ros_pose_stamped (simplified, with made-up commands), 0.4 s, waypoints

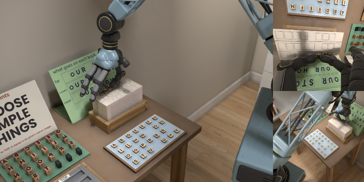R 741 -79 920, 4 13 -99, 29 95 14, 10, tips 0 -18 158, 30 105 171, 0 15 160, -30 106 170. Camera 131 787 1608, 40 -73 -56, -88 -47 -2
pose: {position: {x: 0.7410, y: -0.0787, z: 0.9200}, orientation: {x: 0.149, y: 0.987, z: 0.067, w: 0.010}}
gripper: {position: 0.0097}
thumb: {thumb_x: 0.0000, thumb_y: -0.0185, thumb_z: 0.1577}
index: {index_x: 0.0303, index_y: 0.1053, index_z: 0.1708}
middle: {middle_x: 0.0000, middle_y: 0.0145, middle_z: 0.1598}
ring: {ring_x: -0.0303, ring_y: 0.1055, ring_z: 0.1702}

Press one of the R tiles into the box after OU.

pose: {position: {x: 0.7410, y: -0.0787, z: 0.9120}, orientation: {x: 0.148, y: 0.987, z: 0.067, w: 0.011}}
gripper: {position: 0.0120}
thumb: {thumb_x: 0.0000, thumb_y: -0.0202, thumb_z: 0.1576}
index: {index_x: 0.0303, index_y: 0.1050, index_z: 0.1710}
middle: {middle_x: 0.0000, middle_y: 0.0155, middle_z: 0.1592}
ring: {ring_x: -0.0303, ring_y: 0.1054, ring_z: 0.1703}
